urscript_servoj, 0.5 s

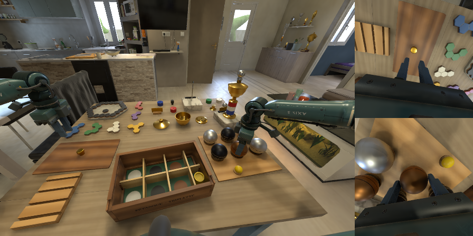R joints 107 59 -122 97 -83 72 -17, 467 -339 59, 0 0 -100, -79 61 0, 72. L joints 100 52 -99 66 -84 92 -77, 550 407 153, 0 1 -100, 100 -2 0, 26. Torso joints 321. Base. Camera 117 -10 486, 82 -9 -57, -11 -99 0
servoj([1.8703, 1.0254, -2.1280, 1.6927, -1.4481, 1.2602, -0.3042]) # right
rq_move(88) # right
servoj([1.7513, 0.9013, -1.7296, 1.1565, -1.4701, 1.6055, -1.3394]) # left
rq_move(195) # left
set_torso([0.321])
set_base([0.000, 0.000, 0.0000])

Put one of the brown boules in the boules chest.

servoj([1.9364, 1.0409, -2.0914, 1.7059, -1.4141, 1.3517, -0.3092]) # right
rq_move(111) # right
servoj([1.7516, 0.9039, -1.7294, 1.1592, -1.4701, 1.6049, -1.3393]) # left
set_base([0.000, 0.000, 0.0001])
